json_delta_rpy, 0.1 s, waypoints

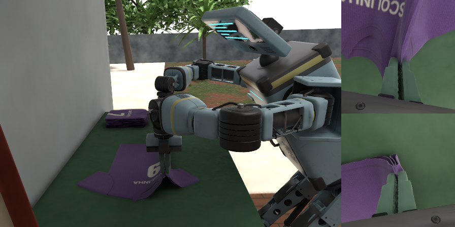R 517 -224 87, -1 -1 -100, -100 0 1, 3. L 519 208 86, 0 -1 -100, -100 1 0, 4. Base. Camera 496 1131 539, 0 -96 -27, -100 1 -3

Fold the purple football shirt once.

{"right": {"position": {"x": 13.4, "y": -0.1, "z": 19.0}, "rotation": {"roll": 0.2, "pitch": -0.3, "yaw": 0.4}, "grip": 0.00}, "left": {"position": {"x": 12.7, "y": 0.5, "z": 19.0}, "rotation": {"roll": -0.6, "pitch": 0.1, "yaw": 0.3}, "grip": 0.00}}
